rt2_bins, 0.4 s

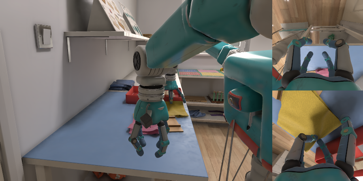R 341 -389 49, -7 0 -100, 7 -100 -1, 0, tips 0 -8 120, 76 0 122, 0 5 118, -75 0 122. L 424 225 120, -1 1 -100, 74 67 0, 43, tips 0 29 123, 28 0 123, 0 -28 123, -28 0 123. Base. Camera 405 646 371, 12 -96 -24, -99 -13 0

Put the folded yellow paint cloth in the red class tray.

0 132 119 141 129 126 131 255 128 128 128 128 128 128 128 128 128 128 128 128 128 128 128 128 128 128 166 128 128 128 128 128 128 128 128 128 128 128 128 128 128 128
